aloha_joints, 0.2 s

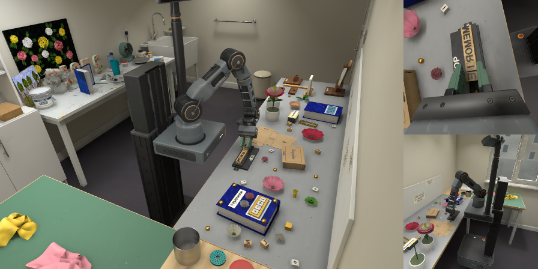R joints -50 45 120 -38 59 -2, 312 144 858, 7 -74 -67, -99 4 -14, 25. Torso joints 541. Base. Camera 653 -1017 1677, -39 76 -53, 90 43 -5
[-0.867, 0.787, 2.090, -0.662, 1.029, -0.028, 0.27, 0.541, 0.000, 0.000, 0.000]

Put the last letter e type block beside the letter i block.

[-0.868, 0.798, 2.086, -0.665, 1.022, -0.022, 0.21, 0.541, 0.000, 0.000, 0.000]
